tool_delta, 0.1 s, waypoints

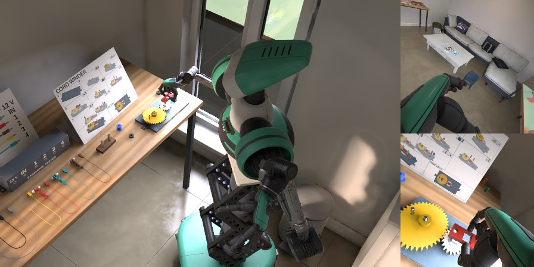R -50 1533 1719, -8 99 -8, -84 -2 55, 13, tips 17 27 107, 17 65 108, 6 45 63, -10 43 56, -22 41 51. L 159 1044 657, -84 53 -14, -26 -15 95, 96, tips 15 12 123, 21 -106 124, 4 -106 125, -13 -107 122, -28 -104 102. Base. Camera 1613, 6 72 69, 100 -8 0

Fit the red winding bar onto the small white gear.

R500500504501500499487t501505497i501493497m500499500r500500500l501499501 L500500499500500500500 B500500500
